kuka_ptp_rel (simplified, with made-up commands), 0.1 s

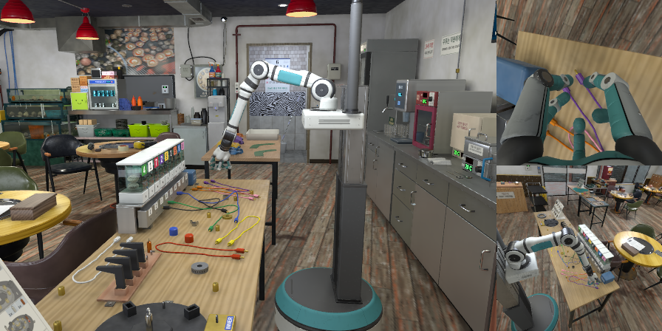R joints 13 66 91 -109 15 -45, 675 -200 916, 38 -33 -86, -65 57 -51, 39, tips 0 -29 146, 23 -8 147, 16 22 108, -16 22 109, -23 -7 147. Torso joints 919. Base. Camera 242 2069 1418, 10 -97 -21, -99 -10 -1

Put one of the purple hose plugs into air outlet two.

PTP_REL {A1 0.32, A2 2.12, A3 -1.57, A4 -4.05, A5 -0.22, A6 2.98}
GRIP(39.0)
